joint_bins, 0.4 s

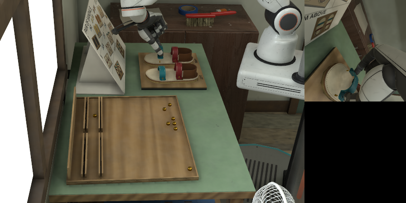R joints -24 37 91 -68 105 62, 538 74 76, -51 -18 -84, 35 -93 -1, 36, tips 21 27 176, 21 106 178, 9 63 92, -15 60 82, -31 59 74. Torso joints 533. Base. Camera 86 1765 923, 23 -81 -54, -96 -29 4

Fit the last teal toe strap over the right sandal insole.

128 129 128 128 126 130 39 128 128 128 128 128 128 128 128 128 128 128 128 128 128 128 128 128 128 128
